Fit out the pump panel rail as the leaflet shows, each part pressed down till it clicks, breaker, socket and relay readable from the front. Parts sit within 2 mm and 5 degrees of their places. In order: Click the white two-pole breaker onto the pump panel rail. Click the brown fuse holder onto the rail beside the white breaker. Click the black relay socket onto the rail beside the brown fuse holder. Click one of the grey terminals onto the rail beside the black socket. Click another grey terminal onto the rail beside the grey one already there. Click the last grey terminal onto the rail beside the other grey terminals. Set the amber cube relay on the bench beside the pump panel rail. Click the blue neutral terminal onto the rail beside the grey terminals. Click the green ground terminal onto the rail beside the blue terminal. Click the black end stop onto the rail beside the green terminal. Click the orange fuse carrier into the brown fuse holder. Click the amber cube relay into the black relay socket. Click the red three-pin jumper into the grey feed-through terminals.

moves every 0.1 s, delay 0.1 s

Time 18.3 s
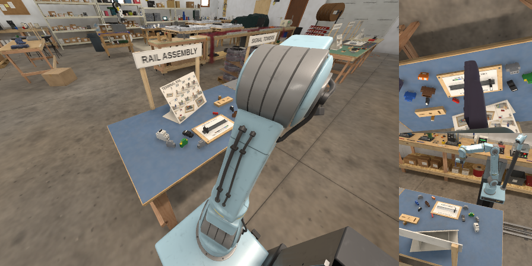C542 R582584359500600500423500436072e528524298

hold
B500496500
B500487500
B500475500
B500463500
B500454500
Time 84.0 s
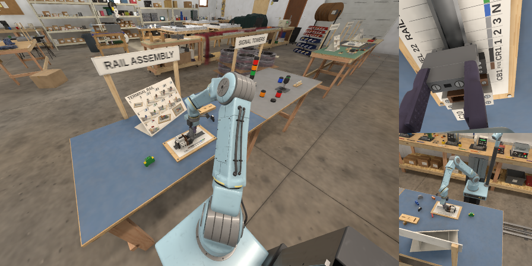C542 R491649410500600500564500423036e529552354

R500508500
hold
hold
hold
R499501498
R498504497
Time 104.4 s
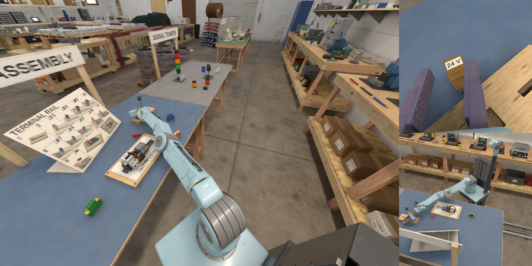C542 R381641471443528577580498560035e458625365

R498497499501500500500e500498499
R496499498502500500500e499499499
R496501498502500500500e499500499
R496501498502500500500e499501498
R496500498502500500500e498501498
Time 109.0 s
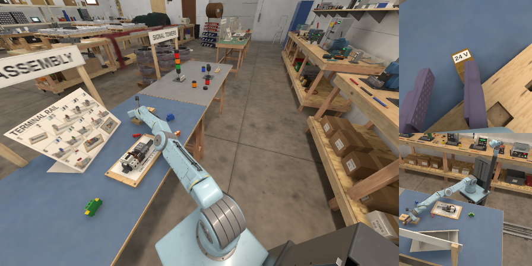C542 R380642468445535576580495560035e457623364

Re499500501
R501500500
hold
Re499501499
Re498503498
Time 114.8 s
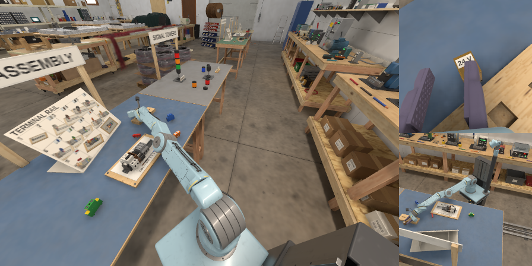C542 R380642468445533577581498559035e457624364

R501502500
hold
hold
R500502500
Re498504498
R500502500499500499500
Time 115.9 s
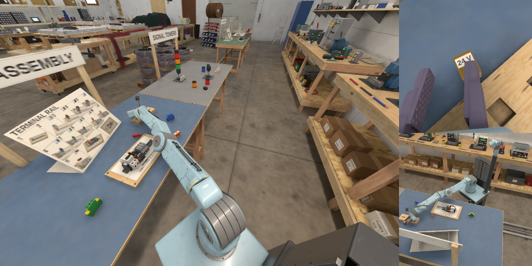C542 R380642468446537576581498558035e457623364

R501502499498501499500
R501502499497501499500e499500498
R502502499497501498500e498500499
R501502499
R501502499498500499500
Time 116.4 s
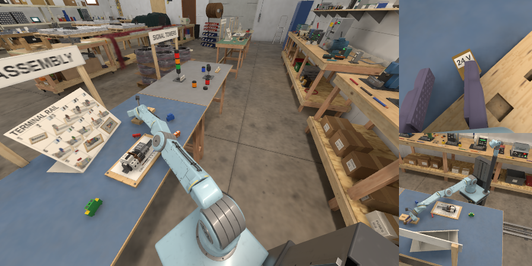C542 R381643467449541575582499557035e456622364

hold
R501501500498500500500
R501501500498501499500
R501501500
hold
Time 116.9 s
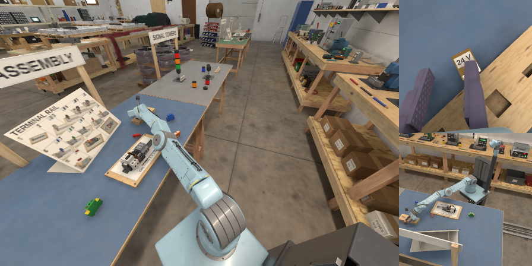C542 R382645467450544574583499556035e456623363

R501502500499500500500
hold
hold
hold
hold
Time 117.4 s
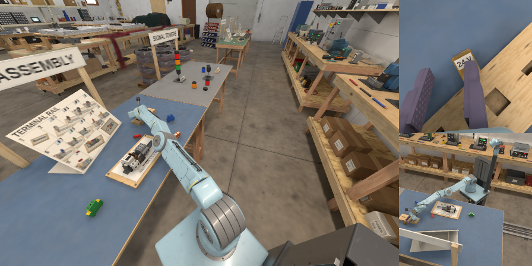C542 R382645467450545574583500556035e456623364

hold
R500499500
hold
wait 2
Re503496502
R502500501
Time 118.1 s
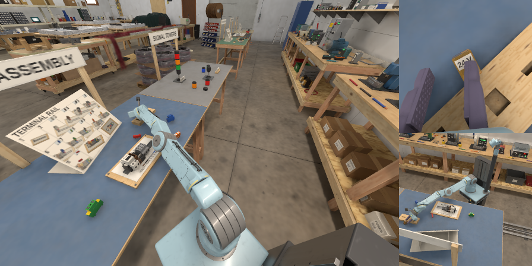C542 R382645467450545574583500556035e456623364

R504499503501500500500
R505499504
R505500504
R504500504501499499500
R503501504502499499500
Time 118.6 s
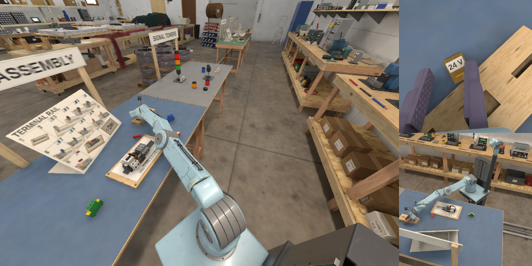C542 R384645469450544574582498557035e459621365

R501501503503499500500
R499502502503499501500
R499502502503500501500
R499502502504500501500
R498502501504499501500
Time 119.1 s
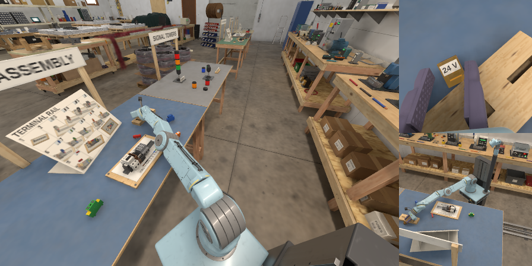C542 R384646470448539576582496557035e458624365

R498502501503499501500
R500501501e501501501
Re502499500
hold
hold
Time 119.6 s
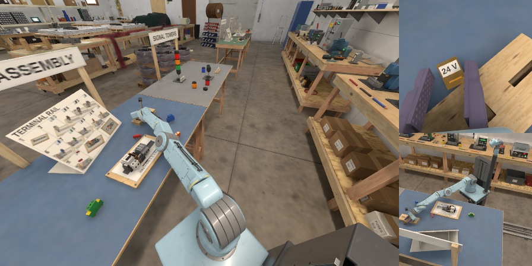C542 R384647471447536577581495558035e459625365

hold
hold
R499500500500500500495
R499501500e501499500
hold
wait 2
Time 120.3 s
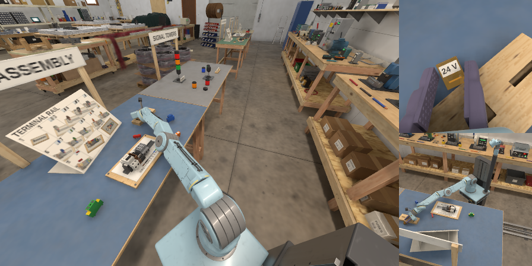C542 R384647471447536577581495558030e459625365

R500500500
R500500500500500500490
hold
hold
hold
R500500500500500500492
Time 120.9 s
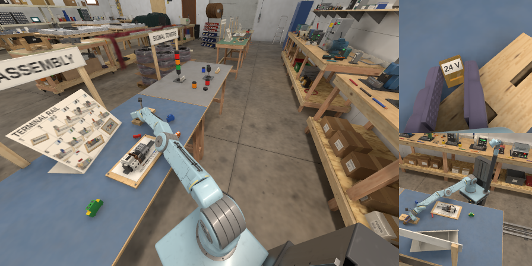C542 R384647470447536577581495558024e458625365

hold
hold
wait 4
R500496500e500502499
R500492499499500500500e497502498
R500488498497500500500e503489502
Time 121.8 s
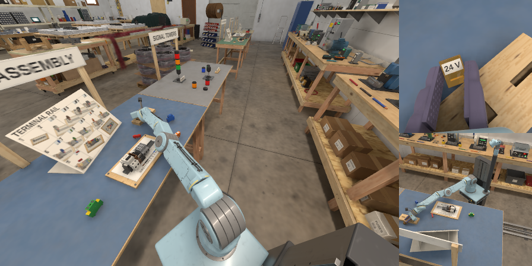C542 R384644470447537577581495558024e458624365

R501485496497500500500e510474507
R504484495496501499500e514467507
R505483494496501499500
R509486491497500498500
R513497488497499496500
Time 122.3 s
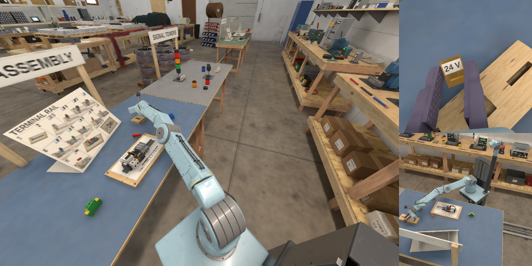C542 R385635468449542575582498557024e465606368

R515498487498499495500
R518498483498498494500
R524499477497497493500
R530500473496497491500
R533500470496497490500
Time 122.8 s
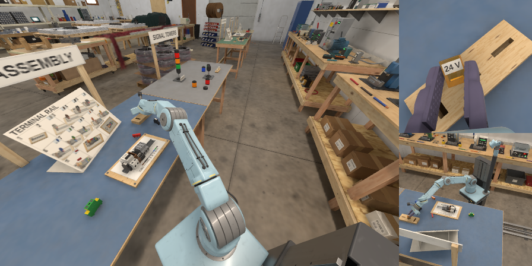C542 R396634458451550571579491561024e474581364

R535500468496496489500
R536499466496495489500
R534500466495495490500
R534500466495495490500
R535500467496495489500
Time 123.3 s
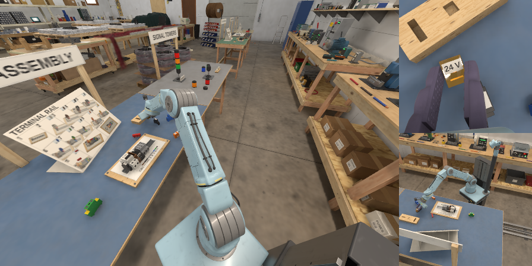C542 R415634441457565563571481568024e488560356

R533500467496494489500
R532500467495494490500
R532501469495495491500
R526505474496495492500
R517512482497496495500
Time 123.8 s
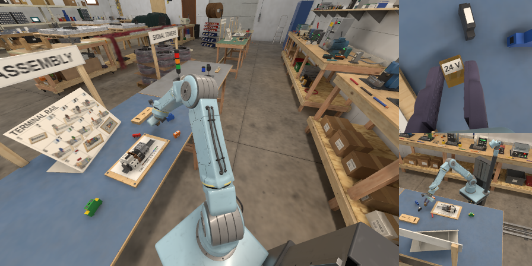C542 R433634425464575555561475575024e500550350

R510518490498498497500
R503515496
R500510499
hold
hold
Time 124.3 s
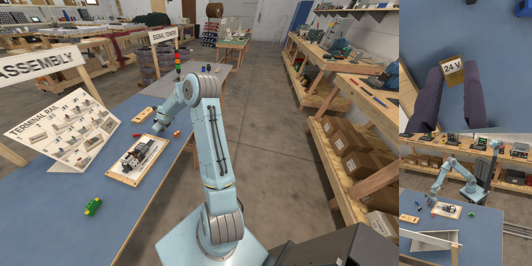C542 R438641420466579551557474578024e500549349

hold
R499500500
R499502500
R500504500
R500504500
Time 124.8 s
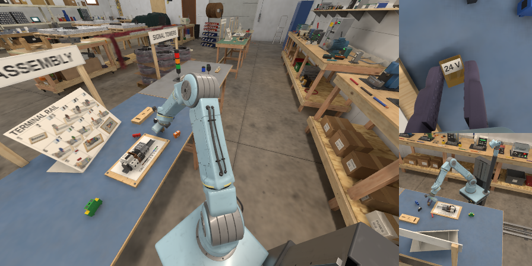C542 R438642420466579551557474578023e500549349

R500504500
hold
R500502500
hold
R500502500
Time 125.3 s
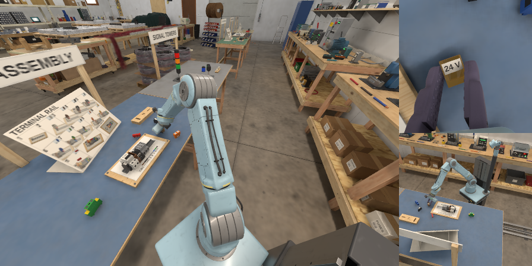C542 R438643420466579551557474578023e498550349

hold
R500500500
hold
hold
hold
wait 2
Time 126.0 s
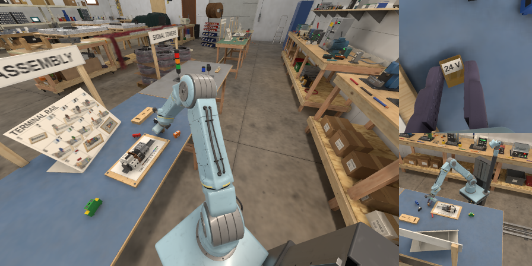C542 R438643420466579551557474578023e498550349

R500500500500500500514
R500500500500500500513
hold
hold
hold
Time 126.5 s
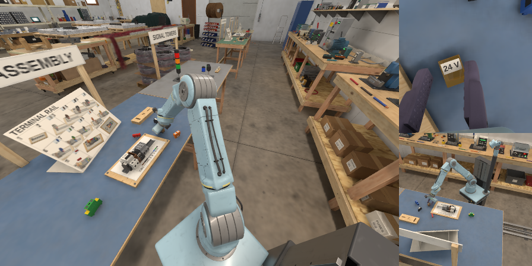C542 R438643420466579551557474578037e498550349

R501498499
R503496499
R503495499
R503495499
R502495498
R503495499500500500512
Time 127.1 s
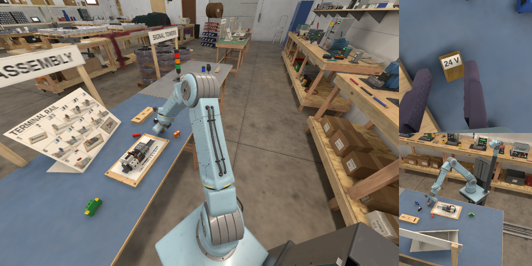C542 R439642420466579551557474578037e500548348

R502492500
R501488500
R500489502496506504500
R500492505492514508500
R501496507489519510500
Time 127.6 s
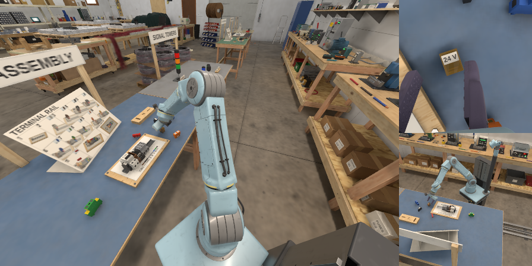C542 R440636420466579551560477577049e505547349

R500499507488522512500
R501500508487524512500
R500500509487526512500
R501501509487526512500
R501501508488525511500
